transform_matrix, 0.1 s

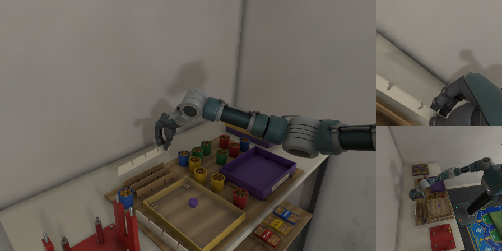R 769 -64 942, 7 0 -100, 100 3 7, 0, tips 15 41 124, 24 55 125, 6 55 125, -10 40 62, -21 39 56. Base. Camera 138 457 1412, 64 -64 -43, -70 -71 2
matrix: -0.032 0.997 0.068 0.769 0.999 0.032 0.003 -0.064 0.001 0.068 -0.998 0.942; gripper: 0.000; thumb: 0.015 0.041 0.124; index: 0.024 0.055 0.125; middle: 0.006 0.055 0.125; ring: -0.010 0.040 0.062; little: -0.021 0.039 0.056
base: 0.000 0.000 0.000

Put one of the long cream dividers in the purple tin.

matrix: -0.173 0.983 0.066 0.744 0.985 0.172 0.014 -0.098 0.003 0.068 -0.998 0.963; thumb: 0.016 0.053 0.120; index: 0.023 0.049 0.123; middle: 0.005 0.050 0.123; ring: -0.010 0.040 0.059; little: -0.021 0.040 0.054
